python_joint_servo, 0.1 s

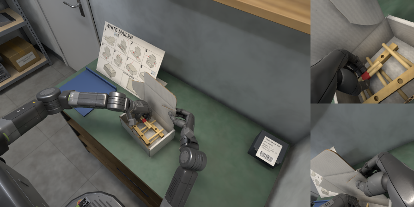R joints 41 21 -8 93 67 -58 50, 611 -125 194, 13 96 -26, 99 -14 0, 2, tips 16 38 124, 21 55 126, 5 55 124, -12 57 121, -27 54 109. L joints 74 20 -70 88 46 -74 43, 572 8 53, 0 0 -100, -93 36 0, 16, tips 15 -31 124, 21 -63 126, 4 -60 125, -12 -57 121, -28 -58 109. Torso joints 267. Base. Camera 221 -351 862, 46 38 -81, 63 -77 0
right.servo_j([0.717, 0.371, -0.142, 1.621, 1.170, -1.012, 0.867])
right.gripper.move(0.002)
right.move_thumb(0.016, 0.038, 0.124)
right.move_index(0.021, 0.055, 0.126)
right.move_middle(0.005, 0.055, 0.124)
right.move_ring(-0.012, 0.057, 0.121)
right.move_little(-0.027, 0.054, 0.109)
left.servo_j([1.288, 0.344, -1.227, 1.535, 0.798, -1.287, 0.753])
left.gripper.move(0.016)
left.move_thumb(0.015, -0.031, 0.124)
left.move_index(0.021, -0.063, 0.126)
left.move_middle(0.004, -0.060, 0.125)
left.move_ring(-0.012, -0.057, 0.121)
left.move_little(-0.028, -0.058, 0.109)
torso.move(0.267)
base.move(0.000, 0.000, 0.000)

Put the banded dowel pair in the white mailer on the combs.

right.servo_j([0.716, 0.370, -0.142, 1.620, 1.169, -1.012, 0.866])
right.gripper.move(0.000)
right.move_thumb(0.014, 0.046, 0.122)
right.move_index(0.021, 0.049, 0.123)
right.move_middle(0.005, 0.052, 0.123)
left.servo_j([1.283, 0.345, -1.228, 1.536, 0.792, -1.283, 0.756])
left.gripper.move(0.001)
left.move_thumb(0.016, -0.043, 0.121)
left.move_index(0.021, -0.057, 0.124)
left.move_middle(0.005, -0.056, 0.123)
left.move_ring(-0.012, -0.056, 0.121)
